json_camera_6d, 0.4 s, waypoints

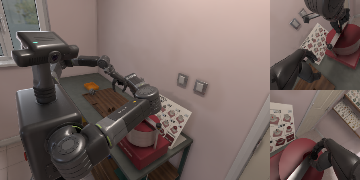R 55 144 932, -9 90 42, 81 31 -49, 24, tips 15 28 124, 24 68 125, 6 67 125, -10 40 61, -21 39 55. L -113 1 1063, -8 90 43, -99 -1 -17, 41, tips 15 -19 124, 24 -75 126, 7 -75 125, -10 -40 66, -22 -39 60. Base. Camera 812, 8 -90 -43
{"right": {"position": [0.055, 0.144, 0.932], "rotation": [0.574, -0.302, 0.761, 0.814, 0.310, -0.492], "gripper": 0.024, "thumb": [0.015, 0.028, 0.124], "index": [0.024, 0.068, 0.125], "middle": [0.006, 0.067, 0.125], "ring": [-0.010, 0.040, 0.061], "little": [-0.021, 0.039, 0.055]}, "left": {"position": [-0.113, 0.001, 1.063], "rotation": [0.147, 0.436, -0.888, -0.985, -0.012, -0.169], "gripper": 0.041, "thumb": [0.015, -0.019, 0.124], "index": [0.024, -0.075, 0.126], "middle": [0.007, -0.075, 0.125], "ring": [-0.010, -0.040, 0.066], "little": [-0.022, -0.039, 0.060]}, "base": [0.000, 0.000, 0.000]}

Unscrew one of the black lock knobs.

{"right": {"position": [0.056, 0.143, 0.932], "rotation": [-0.282, -0.435, 0.855, 0.955, -0.043, 0.293], "gripper": 0.009, "thumb": [0.017, 0.047, 0.118], "index": [0.022, 0.056, 0.122], "middle": [0.006, 0.057, 0.121], "ring": [-0.010, 0.041, 0.057], "little": [-0.021, 0.040, 0.052]}, "left": {"position": [-0.112, 0.001, 1.063], "rotation": [0.147, 0.436, -0.888, -0.985, -0.012, -0.169], "gripper": 0.041, "thumb": [0.015, -0.019, 0.124], "index": [0.024, -0.074, 0.126], "middle": [0.007, -0.075, 0.125], "ring": [-0.010, -0.040, 0.067], "little": [-0.021, -0.040, 0.060]}, "base": [0.000, 0.000, 0.000]}
